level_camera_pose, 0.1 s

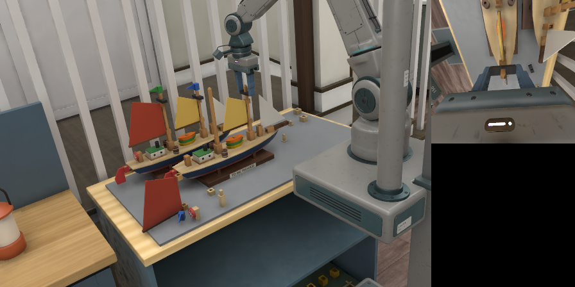R 45 439 1342, 1 100 1, -55 0 84, 51. Base. Camera 703, -6 42 91, 99 13 0
R511610585501600501445500584051 B500500500

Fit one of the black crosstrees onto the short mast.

R511614585501600501445500584041
